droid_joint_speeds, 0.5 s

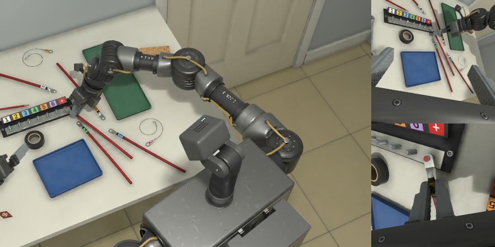R joints 91 2 -95 50 -59 15 -48, 687 33 835, 15 47 -87, 22 -87 -44, 9. L joints 92 75 -54 114 -66 22 -55, 515 340 1101, 52 -66 -54, -50 -75 43, 110. Torso joints 605. Base. Camera -344 534 2458, 39 -39 -83, -64 -77 6

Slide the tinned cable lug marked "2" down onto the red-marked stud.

[-0.04, 0.00, -0.01, -0.01, 0.03, -0.01, -0.01, 1.00, 0.00, 0.00, 0.00, 0.00, 0.00, 0.00, 0.00, 0.00, 0.000, 0.000, 0.000, 0.000]
